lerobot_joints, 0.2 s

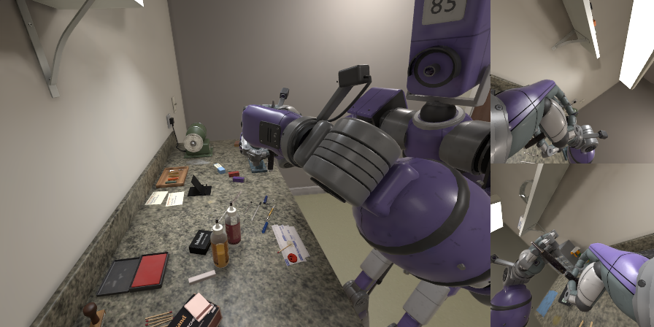R joints 80 33 -29 110 68 -55 81, 553 -3 332, 1 97 -25, 100 0 3, 2, tips 18 34 106, 19 56 107, 7 46 63, -10 44 56. L joints 99 21 -34 70 123 -67 39, 544 -21 421, -59 -81 -2, -81 59 -3, 0, tips 18 -36 105, 19 -54 108, 7 -44 63, -10 -42 56. Torso joints 446. Camera 746 354 503, -32 -85 -41, -93 37 -4
{"right_j1.pos": 80.2, "right_j2.pos": 32.9, "right_j3.pos": -29.4, "right_j4.pos": 109.9, "right_j5.pos": 68.2, "right_j6.pos": -54.8, "right_j7.pos": 80.7, "right_grip.pos": 2, "right_thumb_x.pos": 18.0, "right_thumb_y.pos": 34.0, "right_thumb_z.pos": 106.4, "right_index_x.pos": 19.0, "right_index_y.pos": 56.1, "right_index_z.pos": 107.5, "right_middle_x.pos": 6.6, "right_middle_y.pos": 45.6, "right_middle_z.pos": 62.8, "right_ring_x.pos": -10.0, "right_ring_y.pos": 43.6, "right_ring_z.pos": 55.7, "left_j1.pos": 99.0, "left_j2.pos": 21.0, "left_j3.pos": -34.2, "left_j4.pos": 69.9, "left_j5.pos": 123.0, "left_j6.pos": -67.4, "left_j7.pos": 39.5, "left_grip.pos": 0, "left_thumb_x.pos": 17.9, "left_thumb_y.pos": -36.3, "left_thumb_z.pos": 105.5, "left_index_x.pos": 18.9, "left_index_y.pos": -53.9, "left_index_z.pos": 107.9, "left_middle_x.pos": 6.9, "left_middle_y.pos": -44.1, "left_middle_z.pos": 63.1, "left_ring_x.pos": -10.1, "left_ring_y.pos": -42.3, "left_ring_z.pos": 56.1, "t1.pos": 445.5}

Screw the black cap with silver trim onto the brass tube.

{"right_j1.pos": 80.3, "right_j2.pos": 32.9, "right_j3.pos": -29.4, "right_j4.pos": 110.0, "right_j5.pos": 68.2, "right_j6.pos": -54.9, "right_j7.pos": 80.7, "right_grip.pos": 0, "right_thumb_x.pos": 19.0, "right_thumb_y.pos": 42.0, "right_thumb_z.pos": 102.4, "right_index_x.pos": 20.6, "right_index_y.pos": 48.1, "right_index_z.pos": 102.4, "right_middle_x.pos": 6.6, "right_middle_y.pos": 45.6, "right_middle_z.pos": 62.9, "right_ring_x.pos": -10.0, "right_ring_y.pos": 43.6, "right_ring_z.pos": 55.7, "left_j1.pos": 105.7, "left_j2.pos": 13.3, "left_j3.pos": -33.7, "left_j4.pos": 50.1, "left_j5.pos": 128.6, "left_j6.pos": -84.5, "left_j7.pos": 29.1, "left_grip.pos": 0, "left_thumb_x.pos": 18.9, "left_thumb_y.pos": -46.0, "left_thumb_z.pos": 100.5, "left_index_x.pos": 21.3, "left_index_y.pos": -44.3, "left_index_z.pos": 101.9, "left_middle_x.pos": 6.9, "left_middle_y.pos": -44.1, "left_middle_z.pos": 63.0, "left_ring_x.pos": -10.0, "left_ring_y.pos": -41.5, "left_ring_z.pos": 56.5, "t1.pos": 445.5}
